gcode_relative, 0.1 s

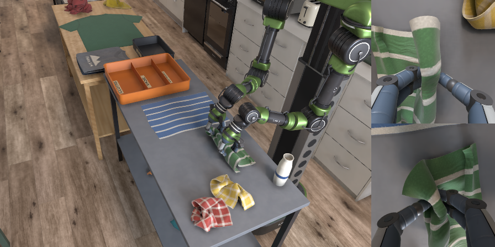R 491 -8 56, 0 0 -100, -100 6 0, 4, tips 0 -9 143, 12 9 144, -12 14 146. L 503 140 56, 0 1 -100, 100 -3 0, 14, tips 0 15 144, 12 -13 144, -12 -20 146. Base. Camera 1150 924 1083, -35 -67 -65, -90 42 5

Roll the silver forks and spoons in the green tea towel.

T1 G91 G1 X2.4 Y-0.9 Z7.7 A0.0 B0.0 C0.2 S0.0
T2 G91 G1 X1.4 Y-1.0 Z6.3 A0.0 B0.3 C0.6 S0.0
T2 M100 (thumb) 0.0 2.0 1.0
T2 M100 (index) 0.0 -2.0 1.0
T2 M100 (middle) 0.0 -2.1 0.1
